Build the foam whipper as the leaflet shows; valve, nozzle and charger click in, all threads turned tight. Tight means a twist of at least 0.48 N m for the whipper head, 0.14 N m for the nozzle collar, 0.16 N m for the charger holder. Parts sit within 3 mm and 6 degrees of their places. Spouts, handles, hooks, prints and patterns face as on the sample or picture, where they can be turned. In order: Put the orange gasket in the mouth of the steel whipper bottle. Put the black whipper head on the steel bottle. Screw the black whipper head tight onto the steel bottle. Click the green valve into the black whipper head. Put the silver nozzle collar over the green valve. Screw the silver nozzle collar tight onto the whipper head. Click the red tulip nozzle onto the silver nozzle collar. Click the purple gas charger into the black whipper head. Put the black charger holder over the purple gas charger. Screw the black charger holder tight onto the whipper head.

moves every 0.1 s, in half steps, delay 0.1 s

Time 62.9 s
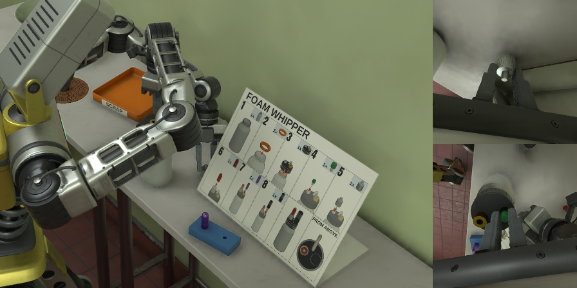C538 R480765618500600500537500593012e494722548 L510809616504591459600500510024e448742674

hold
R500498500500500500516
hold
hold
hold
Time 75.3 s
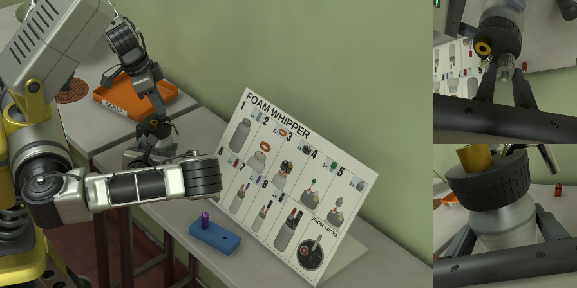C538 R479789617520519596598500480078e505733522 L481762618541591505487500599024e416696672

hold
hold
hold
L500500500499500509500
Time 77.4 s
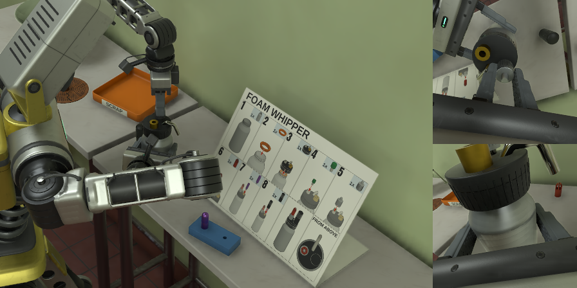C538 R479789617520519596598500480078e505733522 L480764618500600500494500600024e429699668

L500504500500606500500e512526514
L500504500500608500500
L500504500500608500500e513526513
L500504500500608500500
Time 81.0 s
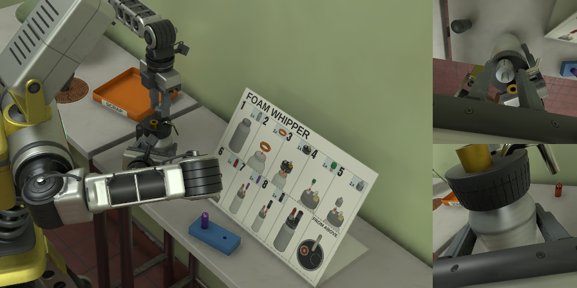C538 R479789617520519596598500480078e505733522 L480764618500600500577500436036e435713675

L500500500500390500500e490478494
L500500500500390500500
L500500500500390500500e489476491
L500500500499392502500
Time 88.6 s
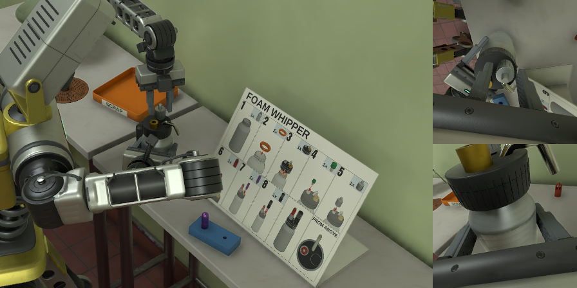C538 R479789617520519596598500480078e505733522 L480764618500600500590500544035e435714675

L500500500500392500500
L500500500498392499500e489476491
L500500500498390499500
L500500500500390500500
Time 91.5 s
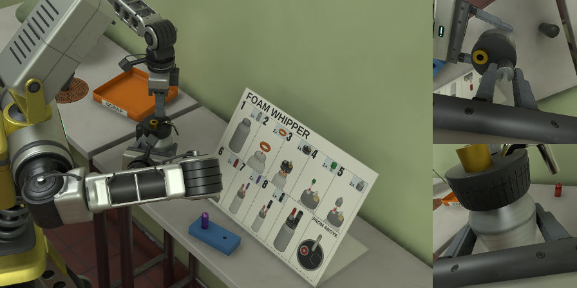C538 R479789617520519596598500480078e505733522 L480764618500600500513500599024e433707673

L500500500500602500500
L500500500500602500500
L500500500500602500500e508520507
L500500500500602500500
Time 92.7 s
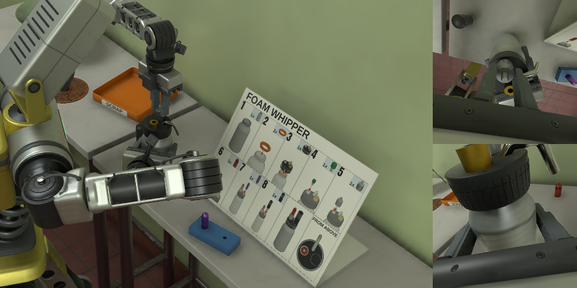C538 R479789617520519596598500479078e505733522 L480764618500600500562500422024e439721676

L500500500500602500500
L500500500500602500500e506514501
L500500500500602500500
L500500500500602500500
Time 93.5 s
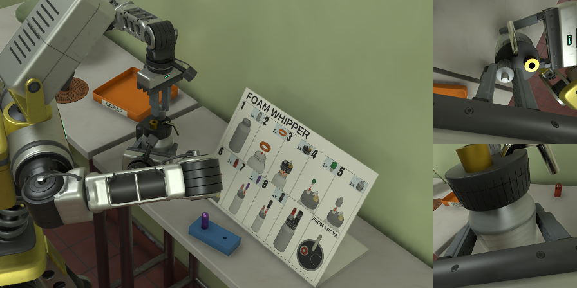C538 R479789617520519596598500479078e505733522 L480765618500600500427500431024e442728677

hold
hold
L500500500500500500512
hold
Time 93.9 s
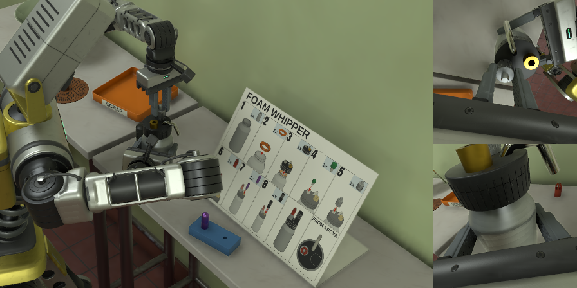C538 R479789617520519596598500479078e505733522 L480765618500600500424500434024e442728677

hold
hold
L500500500500476500500
L500500500500432500500
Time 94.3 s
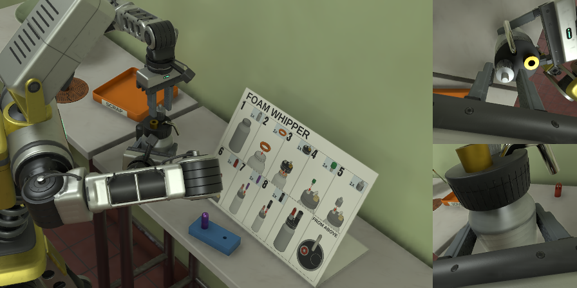C538 R479789617520519596598500480078e505733522 L480765618500600500426500433036e442728677

L500500500500402500500e490480501
L500500500500394500500
L500498500500392500500
L500500500500392500500e491480499
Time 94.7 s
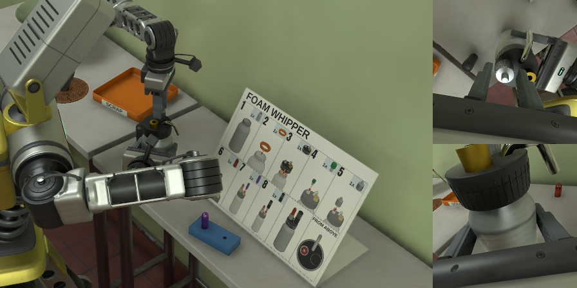C538 R479789617520519596598500480078e505733522 L480765618500600500489500401036e440725677

L500500500500392500500
L498500499500394500500
L500500500500394500500e491482499
L500500500500392500500
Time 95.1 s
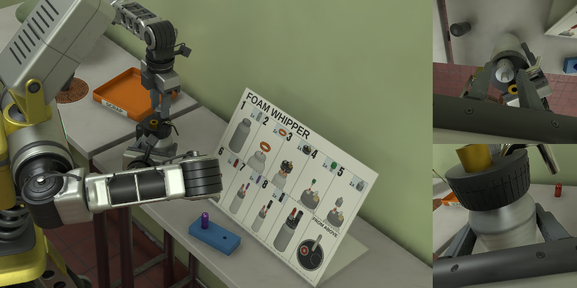C538 R479789617520519596598500480078e505733522 L480765618500600500565500424036e439721676

L500500500500392500500e489478498
L500500500500392500500
L500500500500394500500
L500500500500394500500e489478496
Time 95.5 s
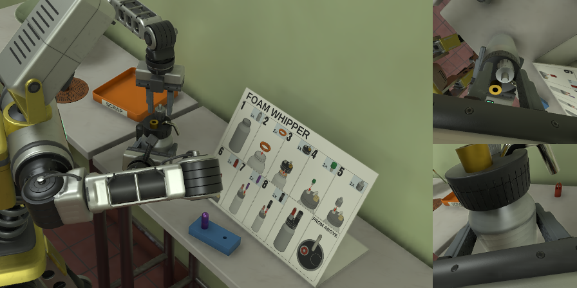C538 R479789617520519596598500480078e505733522 L480765618500600500600500495036e437717676

L500500500500392500500
L500498500500392500500
L500500500497394501500e490478494
L500500500500394500500
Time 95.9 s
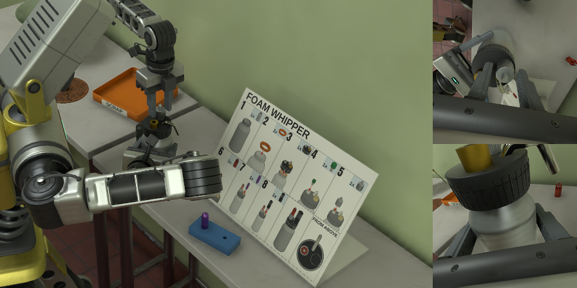C538 R479789617520519596598500480078e505734522 L480765618500600500572500570036e435713675

L500500500500392500500
L500500500500392500500e489476491
L500500500500392500500
L500500500500394500500e488474488
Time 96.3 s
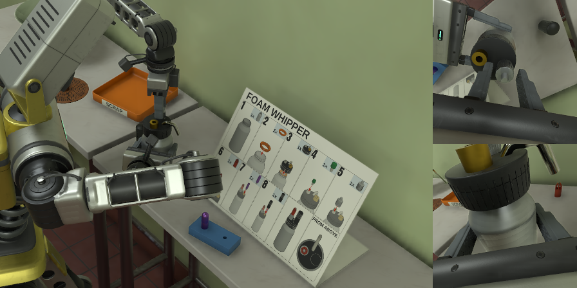C538 R479789617520519596598500480078e505733522 L480765618500600500498500600036e433707673

L500500500500394500500
L500498500500392500500e488472486
L500500500500416500500
L500500500498460499500
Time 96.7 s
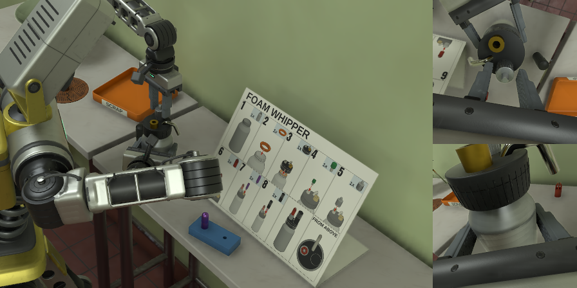C538 R479789617520519596598500480078e505734522 L480764618500600500427500569036e430702670

hold
hold
L500500500500502500481
hold
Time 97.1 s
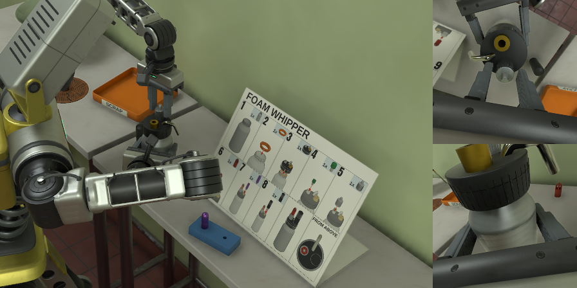C538 R479789617520519596598500480078e505733522 L480765618501600499421501561036e429701669

hold
hold
L500500500500522500492
L500500500502564501500
L500500500500592500500e510520511
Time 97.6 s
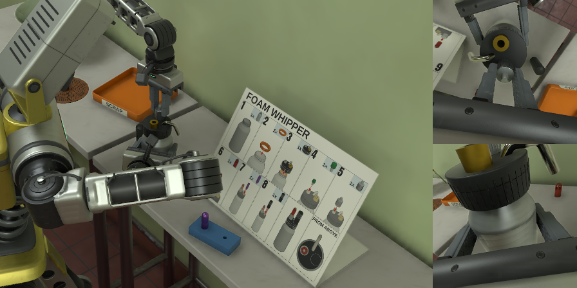C538 R479789617520519596598500479078e505734522 L480765618501600499426501567024e430701670

L500500500500598500500
L500500500500598500500
L500500500500600500500e509520508
L500500500501600498500
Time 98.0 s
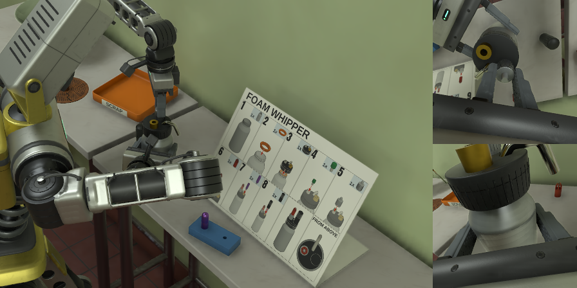C538 R479789617520519596598500479078e505733522 L480765618500600499498501600024e432707673

L500500500501600498500
L500500500500600500500e509520508
L500500500501600498500
L500500500501600498500
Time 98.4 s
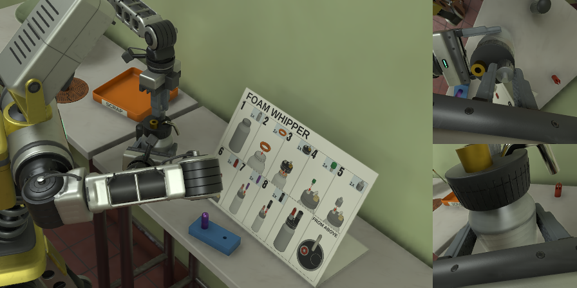C538 R479789617520519596598500480078e505733522 L480765618500600499560501580024e434711674

L500500500500600500500e507518504
L500500500501600498500
L500500500501600498500
L500500500500600500500e506516506
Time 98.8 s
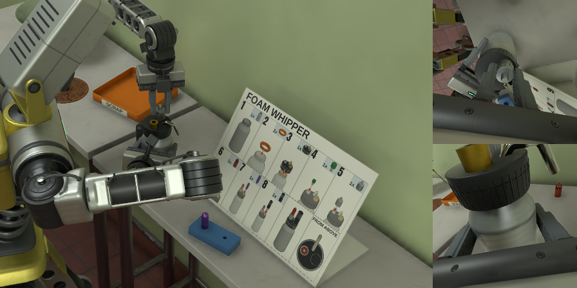C538 R479789617520519596598500480078e505734522 L480765618500600500600500507024e437717676

L500500500498600499500
L500500500499600497500
L500500500499598497500e505516503
L500500500498598499500
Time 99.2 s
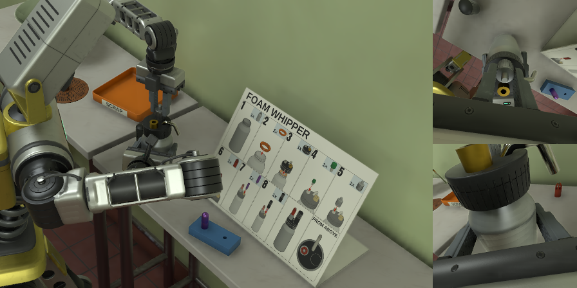C538 R479789617520519596598500480078e505733522 L480765618500600500583500444024e438720676

L500500500498600499500
L500500500498600499500e505516503
L500500500498600499500
L498500499498592499500
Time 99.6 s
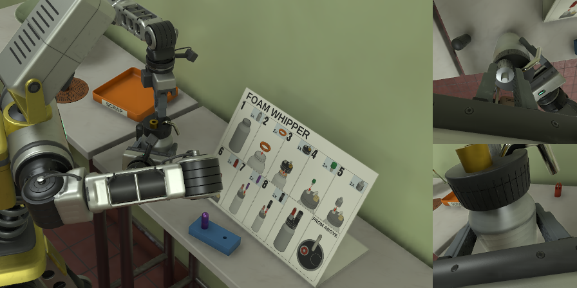C538 R479789617520519596598500479078e505733522 L480765618500600500523500403024e440723677

L498500499500574500500
L498500499500556500500
L500500500500542500500e500502500
R499500502 L499500502500528500500
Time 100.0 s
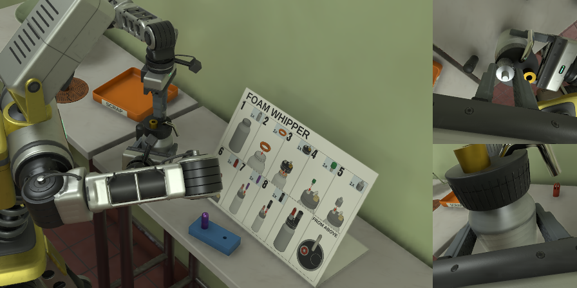C538 R479789617522519596597500478078e505734522 L480765618500600500470500405025e441727677

L500500500
hold
hold
L500500500500504500512
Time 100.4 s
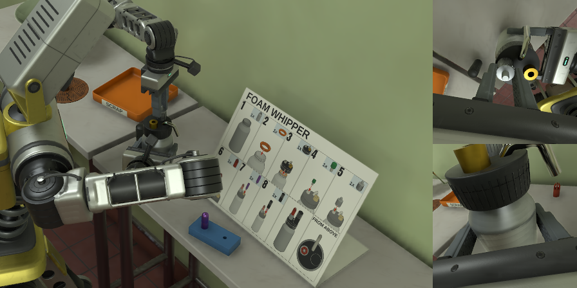C538 R479789617521519596598500478078e505734522 L480765618500600500459500409024e441726677

hold
hold
hold
L500494500
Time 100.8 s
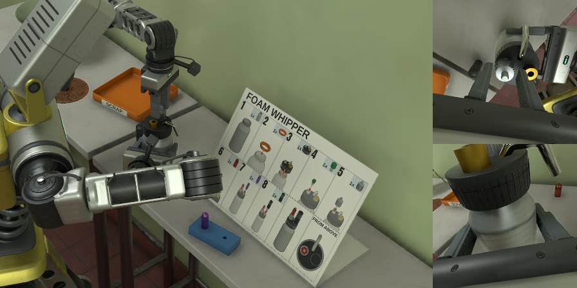C538 R479789617520519596598500480078e505733522 L480765618500600500458500409036e441727677

L500480500
L500466500
L500456500
L502458501500496500500
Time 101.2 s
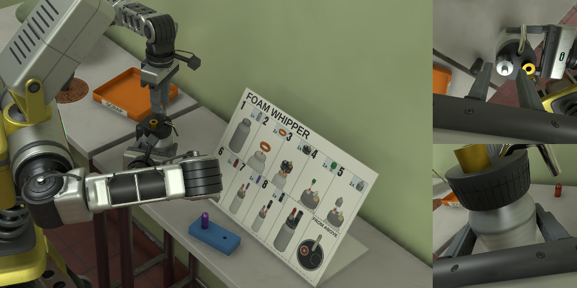C538 R479789617520519596598500480078e505733522 L480759618500600499458500409036e441725676

L509466505500490500500e495474492
L514478511500482500500e490468494
L522488518500472500500e490476497
L527494521500466500500e495486497
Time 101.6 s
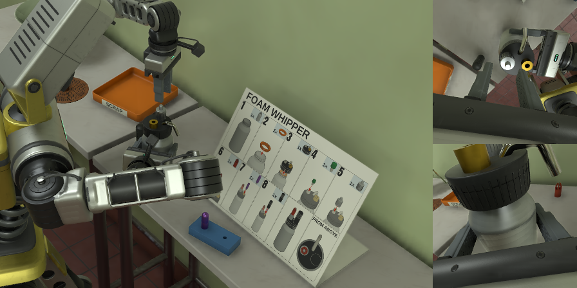C538 R479789617520519596598500480078e505733522 L482753620500600500467500405036e440719675

L530498520500464500500
L530500520500464500500
L529500522500462500500
L529500522500462500500
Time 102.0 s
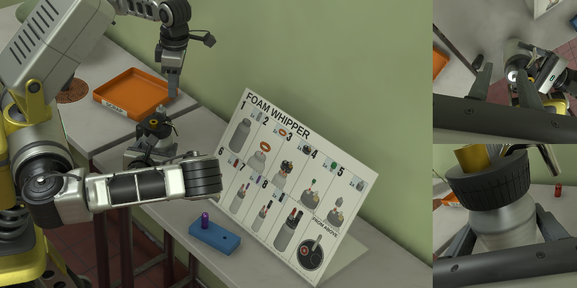C538 R479789617520519596598500479078e505734522 L489752625500600499499499400036e440718674

L530500520500464500500
L530502520500464500500
L529504522501462498500e503494495
L529512522501462498500e502496497
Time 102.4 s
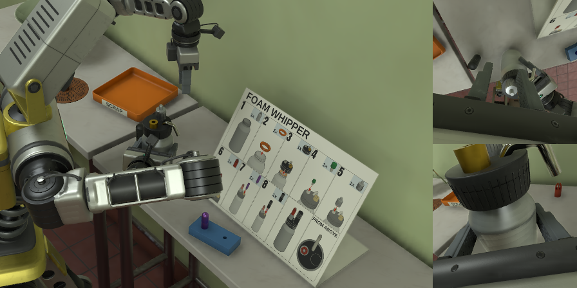C538 R479789617520519596598500479078e505734522 L495753629500600499523499403036e441718673

L530522520500464500500
L530536520500464500500
L530544520500464500500
L529548522500464500500
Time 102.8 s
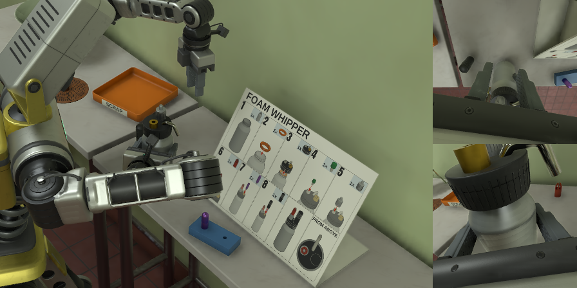C538 R479789617520519596598500479078e505734522 L503760634500600499553499415036e443720672

L531550523500464500500
L529552522500462500500
L530550520500462500500e509512496
L530550520500464500500e513514494
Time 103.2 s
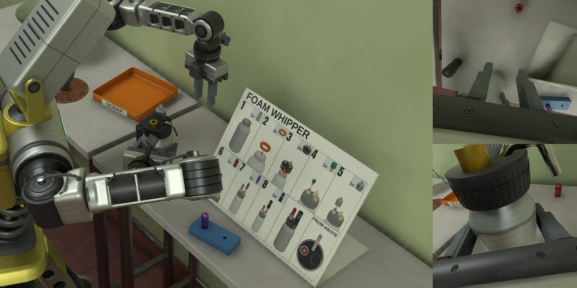C538 R479789617520519596598500479078e505733522 L508770639500600499573500431036e445724672

L530548520501464498500e515522495
L529550522501464498500e516532496
L529550522500462500500
L530550520500462500500
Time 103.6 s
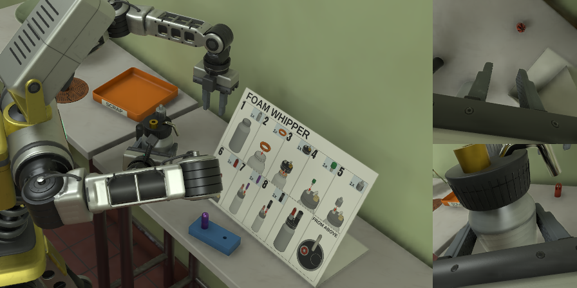C538 R479789617520519596598500479078e505734522 L515781643500600500589500454036e448729671

L530550520500464500500
L529550522500464500500
L529550522500464500500
L526544518501466498500
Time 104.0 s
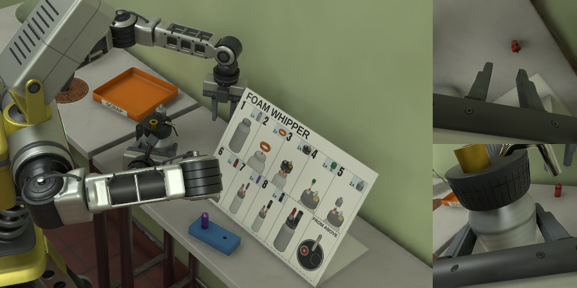C538 R479789617520519596598500479078e505734522 L522792648500600499598500481036e452735669

L523538516501472498500
L515526509500482500500
L507510504500492500500
hold
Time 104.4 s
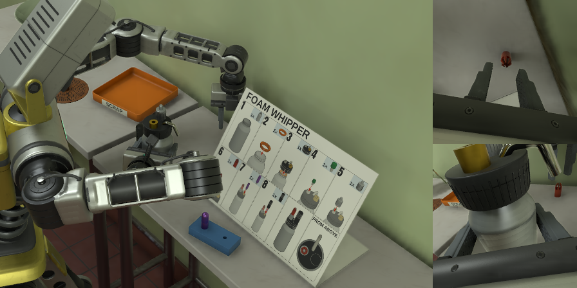C538 R479789617520519596598500480078e505734522 L526799651500600499600500499036e455740666

hold
hold
R500500500500500500528 L500514500
L502528501
L501538503e504512498
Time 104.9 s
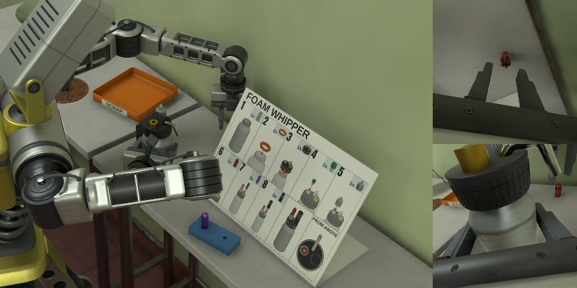C538 R479789617520519596598500480096e505734522 L526800651500600499600500499036e455740666

L502542501e505512496
L500542500
R499500497 L500538500
R497496482 L502526501
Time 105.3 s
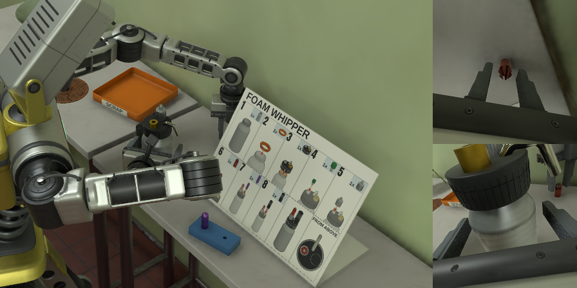C538 R479789617520519596598500479106e505734522 L526809651500600500600500499036e456744665

R492492463 L500514500502500501474
R488490446e504506442 L500506500
R487490439498500499460e502514427
R492492447496496500460e497504424
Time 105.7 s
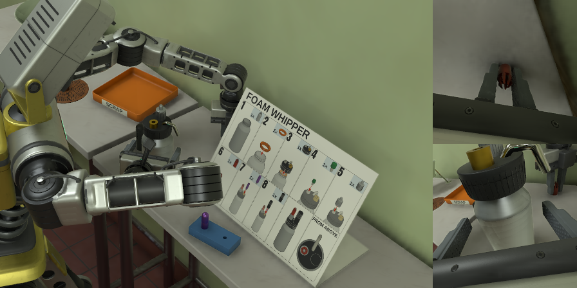C538 R477787610520519596598500479106e506734514 L526813651500600500600500499019e457746664

R499496462492490502460e490494427
R506500474485484502460e484472432
R513504475479478504466e476450442 L500498500
R514506476476474502500e473438456 L500486500
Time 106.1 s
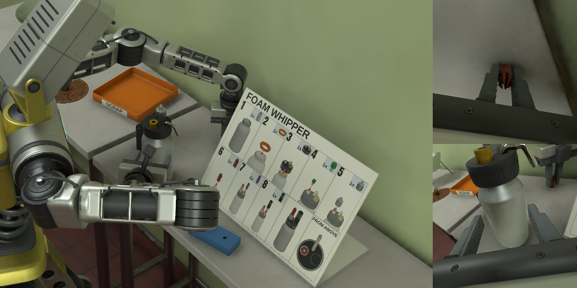C538 R477786600513526596599500486055e504732498 L526813651500600500600500499019e456746664

R516508477474474501500e473448463 L498470499
R518508478474474501500e477466465 L491456495498496499500
R518506478475474499500 L486446489498492499500
R516506477473474498500 L475434483500486500500
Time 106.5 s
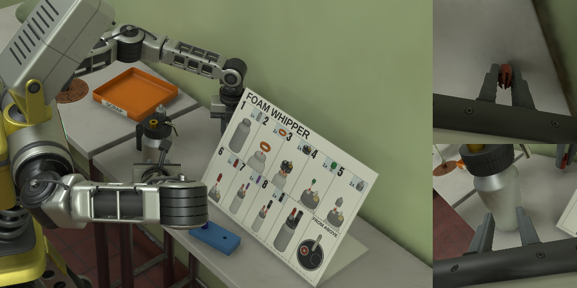C538 R481788595495544590600500506032e498722489 L525807651500600500600500500019e455743666

R517508475473474495500 L466424475502478501500
R517506475474474494500e497512482 L459416471500474500500e474450520
R518506474475474495500 L456416469499474502500e475448515
R519508472475474492500 L456418469499474502500
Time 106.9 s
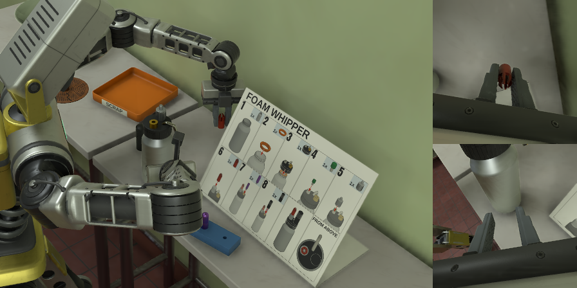C538 R485789590480561577597500526032e496721484 L518791646501600500599499515019e450734670

R518508474475472492500e506508506 L457418470499474502500
R519506476476472490500e508510510 L456416472499474502500
R521506473477474488500 L457416467500474500500
R521506473478474487500 L457418467500474500500
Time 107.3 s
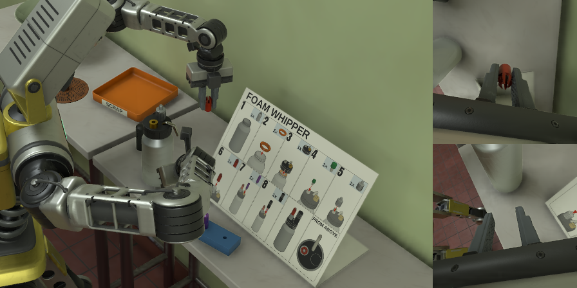C538 R489790584470575559589500545032e497724484 L509772639500600500594500535019e445724672

R523504474478474487500 L456422469499474502500
R524506475479474485500 L449438465499474502500e478460498
R524506475480474483500 L441454458500474500500
R524504472480474483500 L431474452500474500500
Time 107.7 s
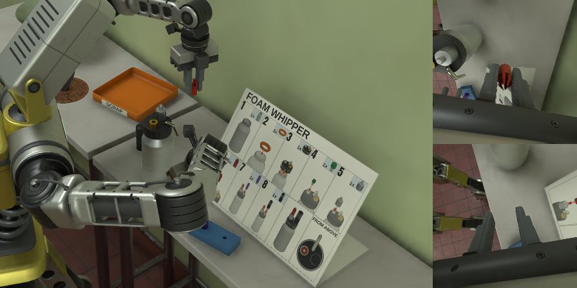C538 R494791578469587539579500562032e498721489 L498756632500600500585500553019e440715672

R525504473481474482500 L426490449499476502500
R527504474483474481500 L436498455499480502500
R527502474483474481500 L450502463499484502500e485482498
R526502476484474479500 L473502479499490502500e489488498
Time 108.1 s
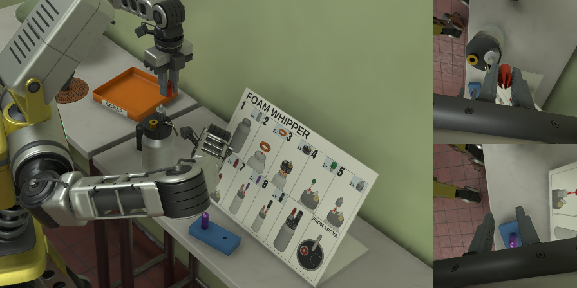C538 R500792572476595521565500576032e498718494 L483752621500600500574499567019e435711673

R528502477486476477500 L492500493
R529502478486476477500
R528502477487474478500
R524502479490478482500e494482506 L500500500
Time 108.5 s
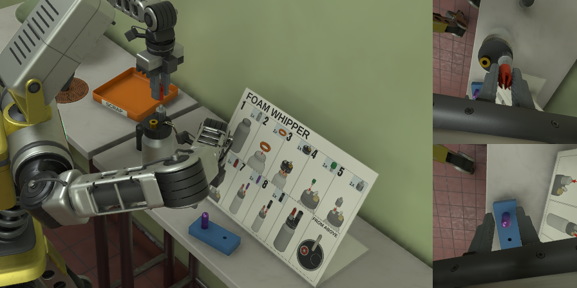C538 R506793567489599506549500587032e498714497 L480752618500600500571500570019e434709673

R518500485493484484500
R510500492496490491500
hold
hold
